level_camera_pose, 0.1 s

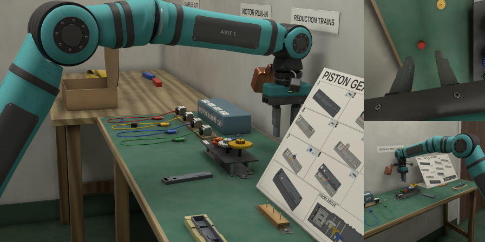R 259 356 1321, 0 100 0, -97 0 -25, 34. Base. Camera 439, 0 24 97, 100 0 0
R565589580500600500403500475034 B500500500

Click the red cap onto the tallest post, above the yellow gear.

R566597581500600500404500473034
